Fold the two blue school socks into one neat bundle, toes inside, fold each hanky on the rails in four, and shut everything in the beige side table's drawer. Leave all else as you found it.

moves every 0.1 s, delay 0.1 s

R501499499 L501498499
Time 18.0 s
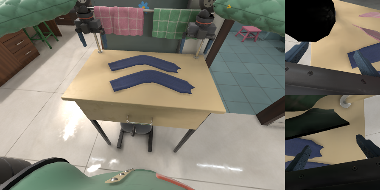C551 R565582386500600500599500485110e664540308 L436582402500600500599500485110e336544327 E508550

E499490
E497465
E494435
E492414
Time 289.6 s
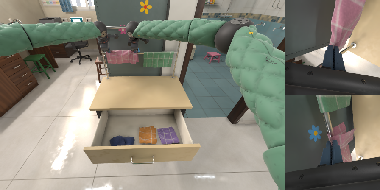C540 R487579476499580560502560420002e583525358 L437579475499580561501561420002e363528338 E500539

hold
hold
hold
hold
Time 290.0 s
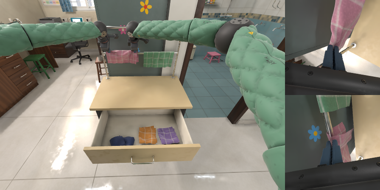C540 R487579476499580560502560420002e583525358 L437579475499580561501561420002e363528338 E500539

hold
hold
R501498498
hold
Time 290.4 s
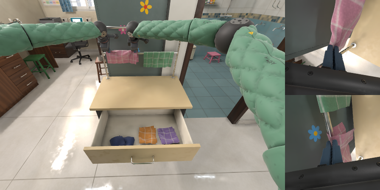C540 R487579476499580560502560420002e583525358 L437579475499580561501561420002e363528338 E500539

hold
hold
hold
hold
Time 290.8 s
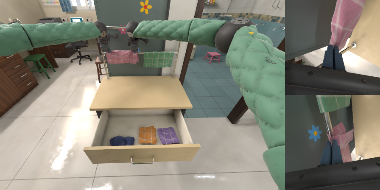C540 R487579476499580560502560420002e583525358 L437579475499580561501561420002e363528338 E500539

R501495497 L501495496500500500490
R501491494501500501500 L501491493
R502485489 L501485490501500500500
R503482486501500500500 L501482486e500496499
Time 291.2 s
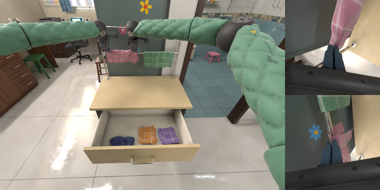C540 R487577474498579561502561421002e585523356 L437577473499579561501561421002e362527336 E500539

R503480482502501500500 L501480483501500500500e498494497
R503480479 L502480480501500500500
R504482477 L503481477
R506485475 L503485474
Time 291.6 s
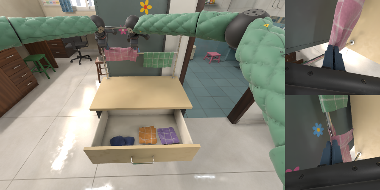C540 R488569466499578563501563422002e590518354 L437569465499578562501562422002e357523332 E500539

R508487472 L505487472
R510489472499500500500 L508489472499500500500e497496496
R512493475498500500500 L510492474498500500500
R514497480497500500500 L513497479497500500500
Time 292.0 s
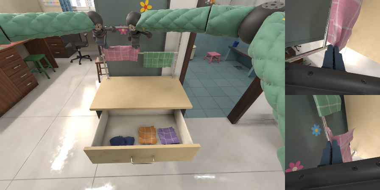C540 R491565455499578562501562422002e598514351 L439565454499579561502561421002e353520328 E500539

R518503484496500500500 L516504484496500500500
R521510486496500500500 L520510487496500500500
R524515487496500500500e515510498 L523515488496500500500
R526518488496500500500e515511498 L525517488496500500500
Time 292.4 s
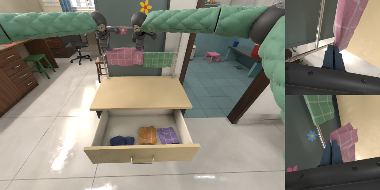C540 R499569449499582558501558418002e607515349 L447569449499582557502557418002e355520330 E500539

R526518490496500500500 L526519490496500500500
R526520492496500500500 L525519492496500500500e520506518
R524520495496500500500 L524521494496500500500
R523520497496500500500 L522519497497500500500
